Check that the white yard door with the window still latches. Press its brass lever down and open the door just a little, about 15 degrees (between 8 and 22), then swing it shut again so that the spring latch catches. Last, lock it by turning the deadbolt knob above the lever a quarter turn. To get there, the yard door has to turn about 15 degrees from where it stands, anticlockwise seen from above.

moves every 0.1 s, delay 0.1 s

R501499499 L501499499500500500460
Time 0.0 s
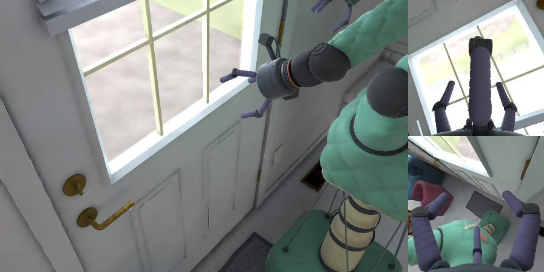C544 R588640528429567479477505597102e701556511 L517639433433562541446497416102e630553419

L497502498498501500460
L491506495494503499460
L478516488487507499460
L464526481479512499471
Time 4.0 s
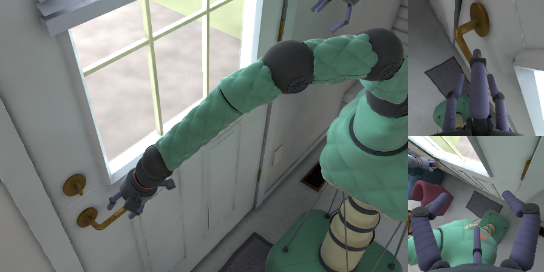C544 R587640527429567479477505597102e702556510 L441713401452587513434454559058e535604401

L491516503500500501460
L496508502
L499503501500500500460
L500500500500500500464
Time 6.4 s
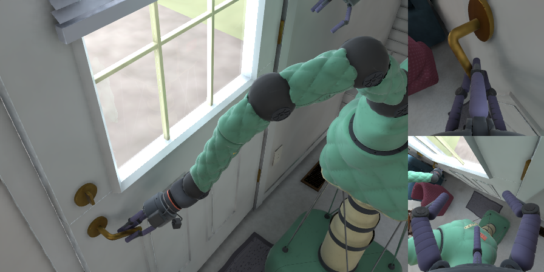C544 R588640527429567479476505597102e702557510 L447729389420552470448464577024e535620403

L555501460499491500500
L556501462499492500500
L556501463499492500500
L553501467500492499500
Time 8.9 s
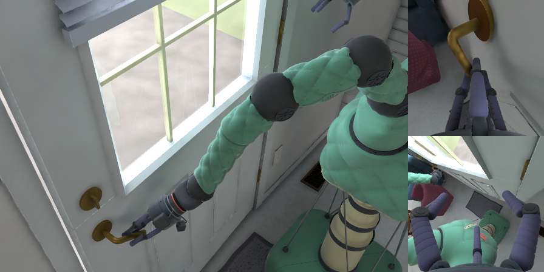C544 R588640528429567479477505597102e702556510 L443730392419552472450464579024e533621405

L473499517499505501500
L480500512
L485500508499503501500
L489499506500502500500
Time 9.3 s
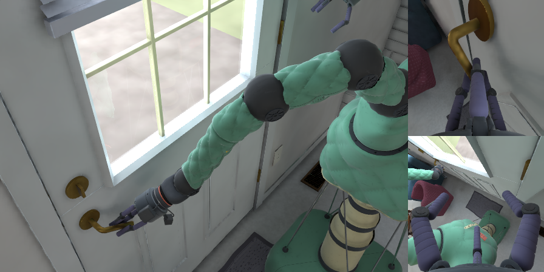C544 R588640528429567479477505597102e702556510 L435730397418552476453464581024e530624407

L494497504504502496500
L499494504508501492500
L501492504512501489500
L502490505514501487500
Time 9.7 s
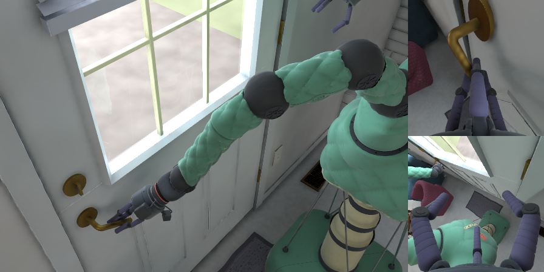C544 R588640527429567479476505597102e702556511 L435729399421558479452462579024e530622407

L502489505515501486500
L502488505516501486500
L502488505516501486500
L501487505516500486500
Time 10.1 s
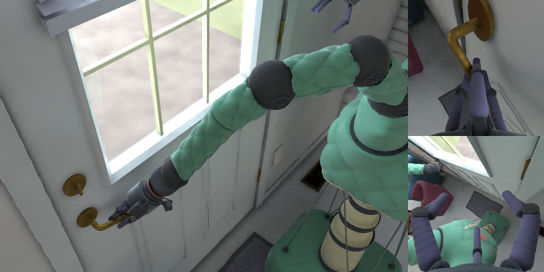C544 R588640528429567479477505597102e701556511 L437725401433574492445457571024e532612405

L501487504516500486500
L501486504516500486500e501495494
L500487504515500487500e501499495
L501488503514500488500
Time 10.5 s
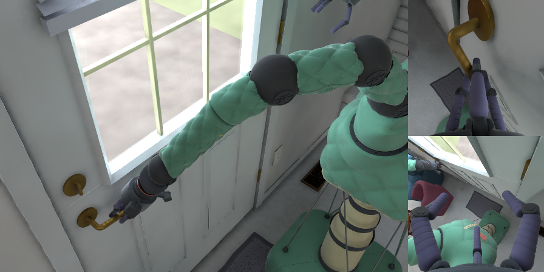C544 R588640528429567479477505597102e701556511 L437721402445584506438455564024e532608402

L506491498510499492500
L510495493505498496500
L511498492
L510498493
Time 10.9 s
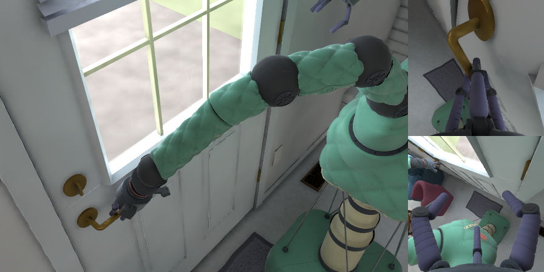C544 R587640528429567479477506597102e701556511 L439719401451586512434454560024e533607401

L507498495
hold
hold
L502498499
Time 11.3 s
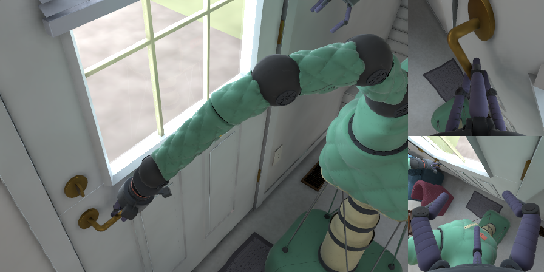C544 R587640528429567479477505597102e702557510 L439719401451586512434454559024e533607401

L497498504501501499532
L495498505
L495498505
hold
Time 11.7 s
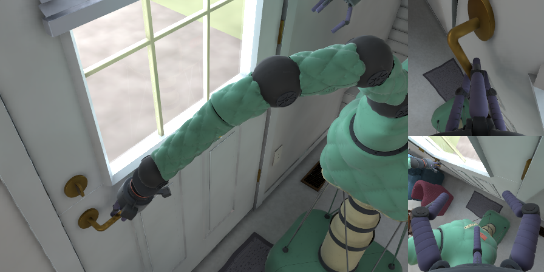C544 R588640527429567479476505597102e702557510 L438719401451586513434454560025e533608401

L498499502
hold
L502496500
L504492499
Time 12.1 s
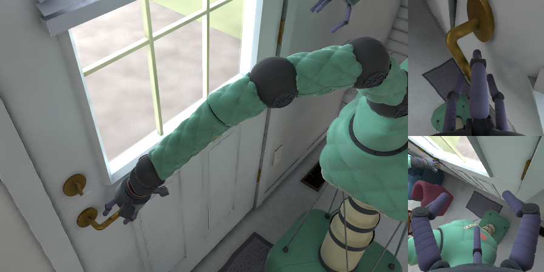C544 R587640528429567479477505597102e702556510 L437719402452587513434454560056e532609401

L507486498500500501500
L512473494503501502500
L517461489506501504500
L517451483514500507500e531481487
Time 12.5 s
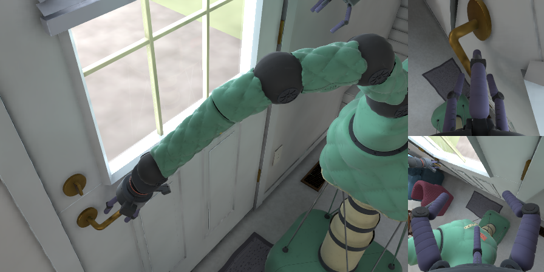C544 R587640528429567479477505597102e702556510 L440713401450585516435452559056e536603400

L515447479522499510500
L507447476528497512500
L499450476532495513500
L492455478534493513500
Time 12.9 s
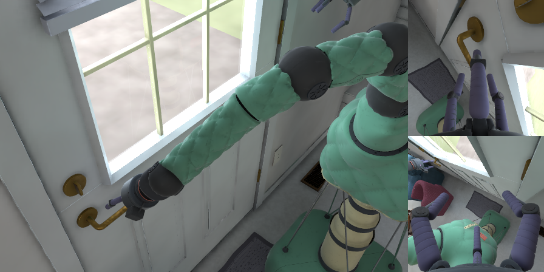C544 R588640527429567479477505597102e702556510 L443698394441573535440432542056e545601394

L487461480535493513484
L485468484535494512500
L482473488535495512500
L481478492536496512500
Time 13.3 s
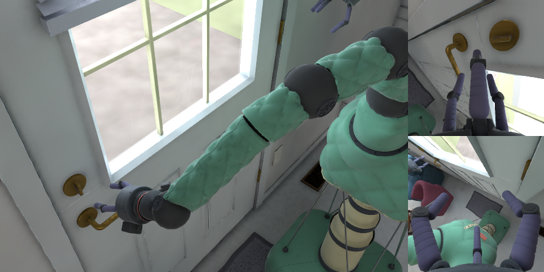C544 R588640527429567479476505597102e701556511 L438687388430548553448415508051e545608388

L480482496536497512500
L477485501533498512500
L474488506528499511500
L473491512520500508500
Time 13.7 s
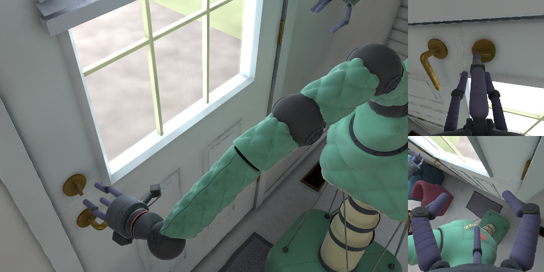C544 R588640527429567479476505597102e701556510 L430682388425518563459412475040e540622384

L474495516
L480497514
L487498511502500501460
L494498506
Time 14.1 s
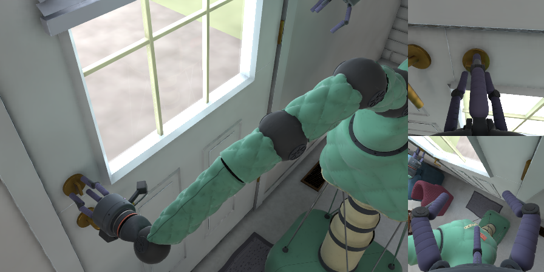C544 R587640527429567479477505597102e702556510 L423681392424509565462414467040e536630386

L497499503
hold
hold
hold
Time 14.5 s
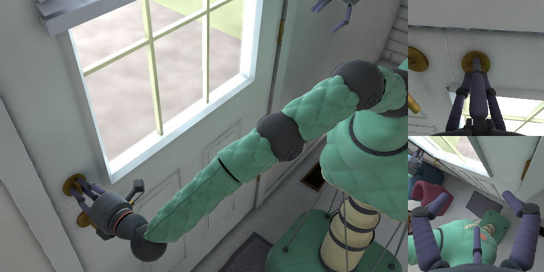C544 R588640527429567479477505597102e702556510 L422681393424508565462414467015e535631386

hold
hold
L501499500
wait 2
L501499500495499504500
L501499500490499508500
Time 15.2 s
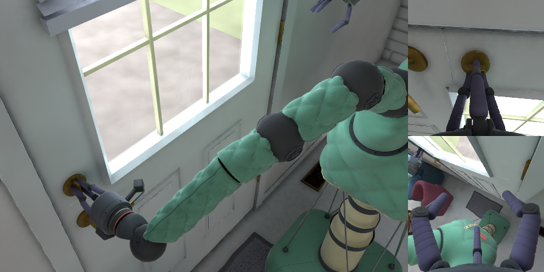C544 R588640527429567479477505597102e702556511 L422681393425508565462414467014e535631386

L501499500483499515500
L501499499477499520500
L501499499473499524500
L501499499472499526500
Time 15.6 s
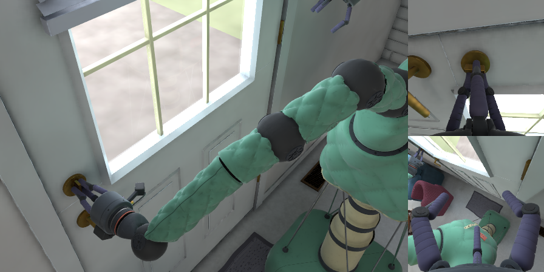C544 R588640527429567479477505597102e701556511 L422682393423507564477404483014e536632387

L500499499471499527500
L500499498471499527500
L500499498471499527500e505515505
L499498498471499527500
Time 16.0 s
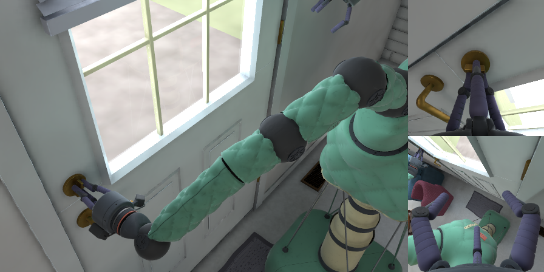C544 R588640528429567479477505597102e702556511 L422682393422505562505401514014e538635388

L499498498471499527500
L499497497471499527500e500509501
L499497497471499528500
L499496497472499527500e496506498
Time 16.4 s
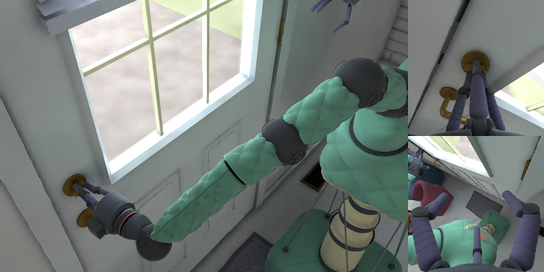C544 R588640527429567479476505597102e702556511 L422683393421502561531416544014e538638389

L499496497473499526500e498507499
L499495497476499523500e496507498
L499495497481500518500e498507499
L499495497487500513500e497504498
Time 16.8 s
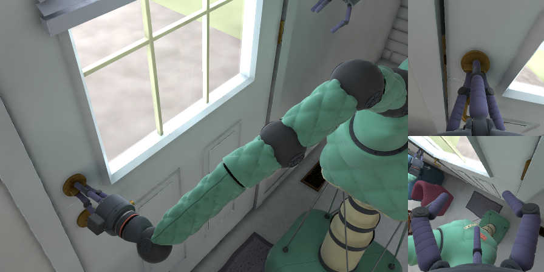C544 R588640527429567479477505597102e702556511 L422683393421499561550442564014e538640389

L499494497493500509500
hold
hold
hold
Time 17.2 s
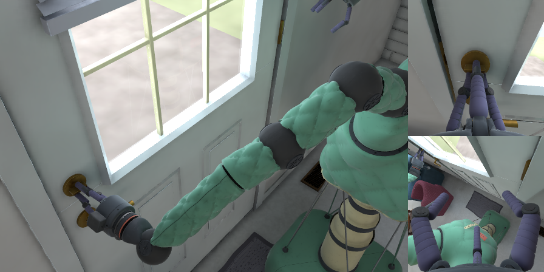C544 R588640527429567479477505597102e702556511 L422683393421498562555451568014e538640388

hold
L500494497499499502540
L500494497499499502540
L501494496499499502540
L502494496499499503540
L505494493499499503540
